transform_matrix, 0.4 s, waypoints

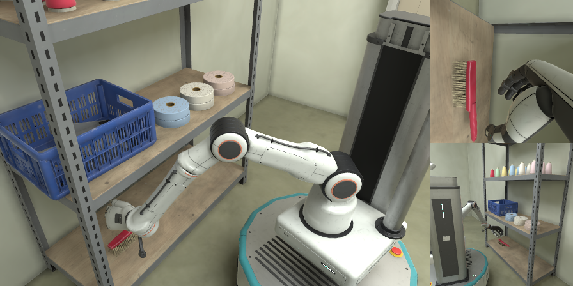R 484 -576 272, -58 -50 -64, 70 -71 -8, 74, tips 21 19 176, 30 114 178, 5 114 178, -18 115 173, -39 118 155. Camera 852 365 1294, -54 -63 -56, -77 64 2
matrix: 0.420 0.698 -0.580 0.484 0.493 -0.712 -0.500 -0.576 -0.762 -0.076 -0.643 0.272; gripper: 0.074; thumb: 0.021 0.019 0.176; index: 0.030 0.114 0.178; middle: 0.005 0.114 0.178; ring: -0.018 0.115 0.173; little: -0.039 0.118 0.155

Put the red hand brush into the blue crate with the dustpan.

matrix: 0.620 0.547 -0.562 0.486 0.385 -0.837 -0.389 -0.606 -0.683 0.025 -0.730 0.234; gripper: 0.073; thumb: 0.021 0.020 0.176
